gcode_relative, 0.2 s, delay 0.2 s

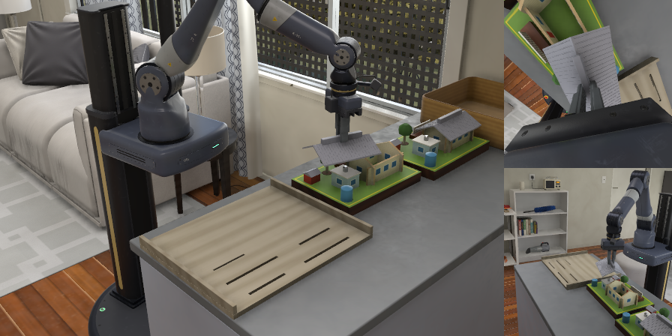R 548 187 178, 0 0 -100, 89 -46 0, 11. Base. Camera 1328 -1075 822, -59 68 -44, 76 64 -3

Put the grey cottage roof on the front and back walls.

G91 G1 X11.1 Y41.2 Z-1.9 A0.1 B-0.1 C5.3 S0.0
